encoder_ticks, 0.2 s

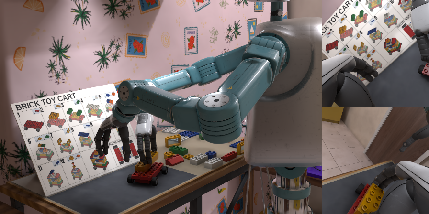R joints 74 -13 -83 51 96 -58 -38, 417 197 86, -17 1 -99, -8 100 2, 57, tips 17 11 124, 24 83 125, 7 82 125. L joints 20 71 -17 116 65 -60 11, 461 360 143, 0 1 -100, -94 34 0, 80, tips 16 1 124, 24 -95 126, 7 -95 125. Torso joints 318. Base. Camera -130 1506 585, 35 -91 -23, -93 -36 -2
2891,1899,1098,2630,3138,1388,1621,57,17,11,124,24,83,125,7,82,125,2276,2851,1860,3363,2787,1368,2175,80,16,1,124,24,-95,126,7,-95,125,318,0,0,2048

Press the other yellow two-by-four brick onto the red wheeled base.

2882,1907,1092,2653,3128,1398,1637,42,19,50,115,22,64,123,6,62,120,2276,2851,1860,3362,2787,1369,2174,80,16,1,124,24,-95,126,7,-95,125,318,0,0,2048
